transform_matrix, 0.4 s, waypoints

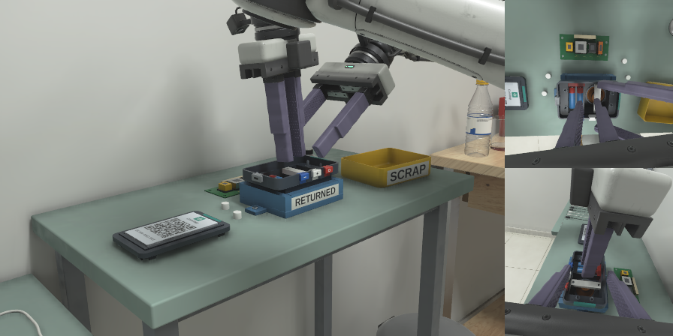R 471 39 87, 23 78 -58, 96 -29 0, 73. L 475 67 80, -8 -5 -100, -10 -99 6, 22. Base. Camera 97 722 257, 55 -80 -26, -83 -56 -3
right matrix: 0.170 0.958 0.233 0.471 0.559 -0.288 0.777 0.039 0.811 -0.002 -0.585 0.087; gripper: 0.073
left matrix: 0.992 -0.098 -0.084 0.475 -0.103 -0.993 -0.053 0.067 -0.079 0.061 -0.995 0.080; gripper: 0.022
base: 0.000 0.000 0.000

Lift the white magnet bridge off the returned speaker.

right matrix: 0.161 0.961 0.223 0.470 0.562 -0.275 0.780 0.039 0.811 0.000 -0.585 0.088
left matrix: 0.964 -0.265 -0.008 0.471 -0.265 -0.964 0.000 0.047 -0.008 0.002 -1.000 0.073
